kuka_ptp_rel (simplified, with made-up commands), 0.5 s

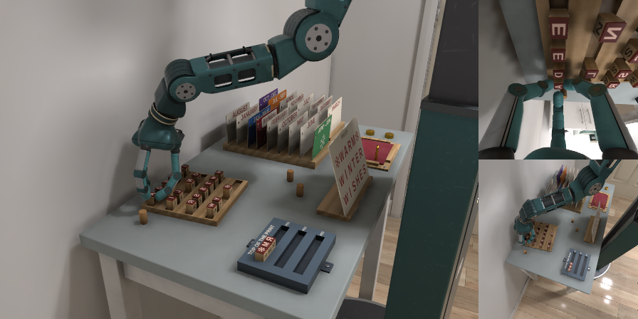R joints -49 16 65 -21 -53 -101, 373 360 40, -11 39 -91, -96 21 20, 15, tips 0 -17 152, 15 9 152, -12 7 151. Torso joints 825. Base. Camera -238 854 472, 55 -72 -43, -80 -60 -1

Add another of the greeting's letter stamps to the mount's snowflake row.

PTP_REL {A1 -0.70, A2 -2.40, A3 10.49, A4 1.27, A5 -7.89, A6 -2.26}
GRIP(11.6)
